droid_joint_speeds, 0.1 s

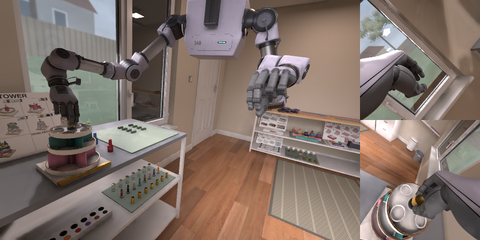R joints 32 25 64 58 -93 -81, 542 -386 196, 0 0 -100, 27 96 0, 23, tips 14 27 124, 22 66 125, 5 64 124, -11 40 63, -27 38 56. L joints -8 17 128 30 -48 -20, 505 258 335, 56 -10 -82, -73 42 -54, 15, tips 15 -32 124, 22 -62 125, 5 -62 125, -11 -40 66, -27 -38 60. Torso joints 667. Base. Camera 935 256 390, -88 -40 -24, -43 90 8

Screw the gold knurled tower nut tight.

[-0.82, 0.00, 1.10, -0.80, 1.13, 2.42, 0.92, 0.004, -0.010, -0.001, 0.000, 0.000, 0.000, 0.000, 0.000, 0.000, 0.000, -0.001, -0.009, 0.000, 0.000, -0.012, -0.02, 0.01, 0.01, 0.00, 0.01, 0.01, 0.84, 0.000, 0.000, 0.000, 0.000, 0.000, 0.000, 0.000, 0.000, 0.000, 0.000, 0.000, 0.000, 0.000, 0.000, 0.000, 0.000, 0.000, 0.000, 0.00]
